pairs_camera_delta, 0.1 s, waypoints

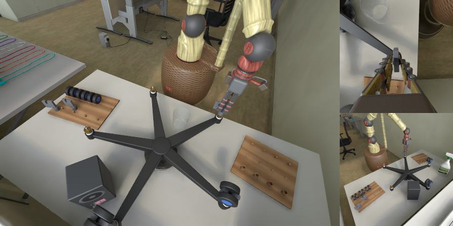R 239 -29 675, -10 60 79, 44 -69 58, 22. Base. Camera 679, 6 -63 -78

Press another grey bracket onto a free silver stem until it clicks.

position x=+1 y=-11 z=-14 rotation rx=-0.1 ry=+0.2 rz=-0.3 | base forward=+0 left=-1 turn_left=+0.0
